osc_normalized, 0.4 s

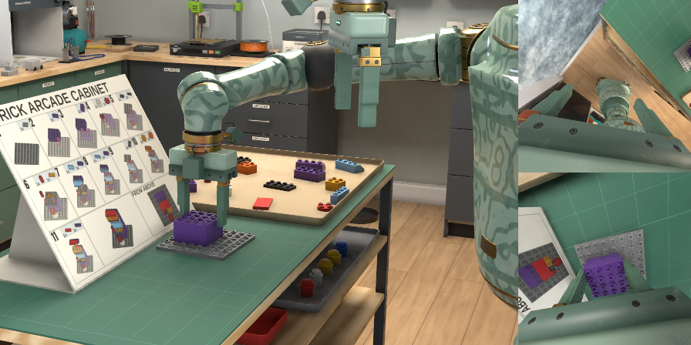R 603 -185 44, 0 1 -100, -84 55 0, 62. L 446 217 307, 0 0 -100, 0 -100 0, 110. Base. Camera 725 1258 499, -15 -96 -25, -99 15 1

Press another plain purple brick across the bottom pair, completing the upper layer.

[0.000, 0.000, 0.000, 0.006, -0.004, -0.002, -0.41, 0.000, 0.000, 0.000, 0.000, 0.000, 0.000, -1.00, 0.000, 0.000, 0.000]
